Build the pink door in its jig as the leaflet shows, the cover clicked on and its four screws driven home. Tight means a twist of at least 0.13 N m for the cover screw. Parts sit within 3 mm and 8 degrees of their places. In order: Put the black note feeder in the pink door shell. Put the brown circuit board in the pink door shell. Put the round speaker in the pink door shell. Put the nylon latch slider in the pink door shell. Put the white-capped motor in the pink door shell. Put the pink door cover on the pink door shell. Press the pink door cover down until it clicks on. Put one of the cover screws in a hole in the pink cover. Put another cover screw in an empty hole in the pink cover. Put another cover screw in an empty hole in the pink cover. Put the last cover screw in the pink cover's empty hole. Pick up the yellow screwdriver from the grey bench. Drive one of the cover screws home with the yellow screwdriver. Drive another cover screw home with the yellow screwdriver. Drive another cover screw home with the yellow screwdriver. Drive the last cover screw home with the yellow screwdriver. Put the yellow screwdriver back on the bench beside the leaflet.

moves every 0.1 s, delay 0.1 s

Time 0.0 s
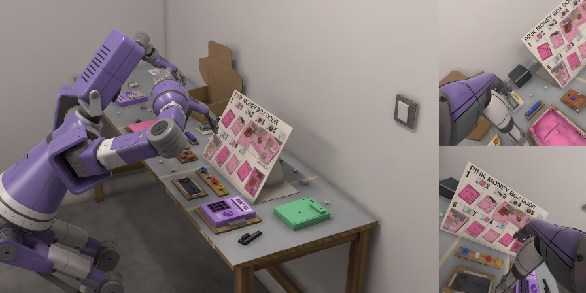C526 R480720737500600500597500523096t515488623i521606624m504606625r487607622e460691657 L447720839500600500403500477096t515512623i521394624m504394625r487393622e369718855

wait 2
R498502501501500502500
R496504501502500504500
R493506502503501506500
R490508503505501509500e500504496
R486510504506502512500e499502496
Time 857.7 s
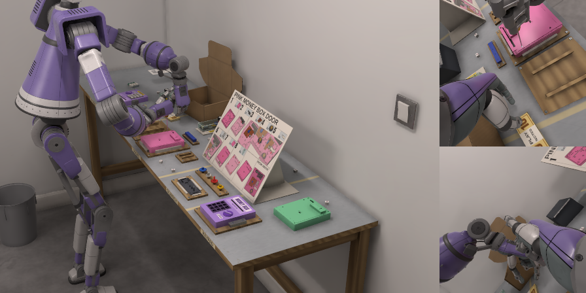C526 R438737861478492597597488521000t567594580i523544559m505542550r488541547e413702753 L449763886470582549457443570018t515476624i515430625m507457574r490460566e393691915

R485502485499448500500
R487500482499445499500
R490501480498446499500
R494501482498454500500
R497501486499465500500
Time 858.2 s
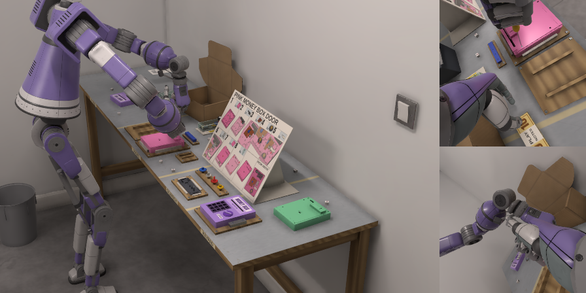C526 R428738850410493542543489590000t567594580i523544559m505542550r488541547e433694770 L449763886470582549457443570018t515476624i515430625m507457574r490460566e393691915

R499501491500476500500
R500502495500486500500
R500501498500493499500
R500500499
R500500500500499500500
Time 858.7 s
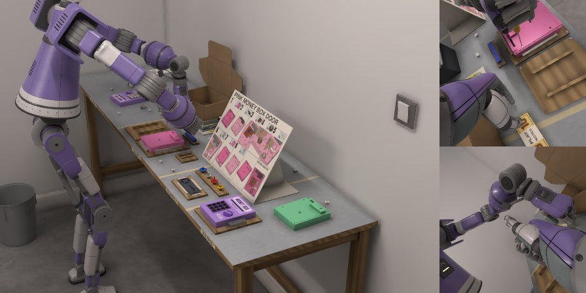C526 R427739845401494513513489598000t567594580i523544559m505542550r488541547e436696780 L449763886470582549457443570018t515476624i515430625m507457574r490460566e393691915

hold
hold
R500501500
R500503500
R499505499
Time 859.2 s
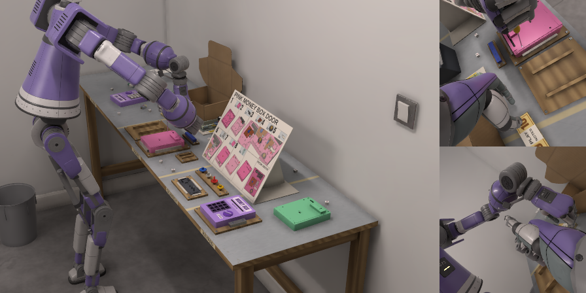C526 R427739845401494512513489599000t567594580i523544559m505542550r488541547e436696781 L449763886470582549457443570018t515476624i515430625m507457574r490460566e393692915

R498505499500501500500
R498504501500507500500
R499503504500514501500
R500503507500521501500
R501503510499527502500
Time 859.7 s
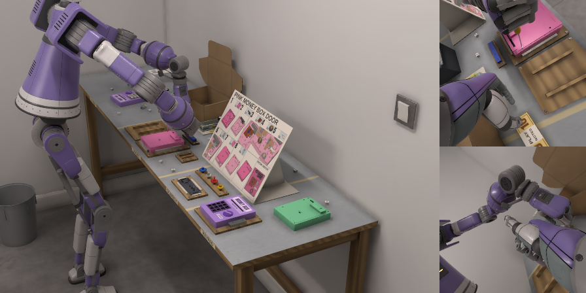C526 R427740847403495525525488596000t567594580i523544559m505542550r488541547e433696774 L449763886470582549457443570018t515476624i515430625m507457574r490460566e393692915

R503503512499532502500
R504503512500533502500e480501469
R506503511500534502500
R508503512500535502500
R509503511501535502500
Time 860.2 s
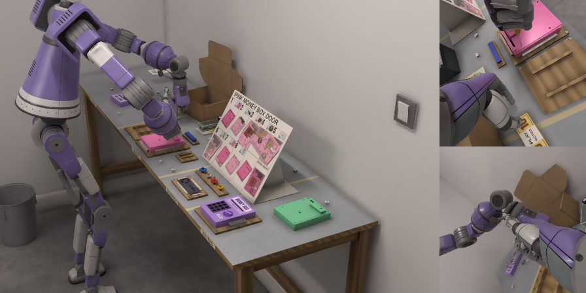C526 R430740855432495573573487567000t567594580i523544559m505542550r488541547e422697758 L449763886470582549457443570018t515476624i515430625m507457574r490460566e393692915

R510503509501534502500
R512503507501534502500
R512503506501533502500
R512503505501533502500
R513504503501533502500e459530509
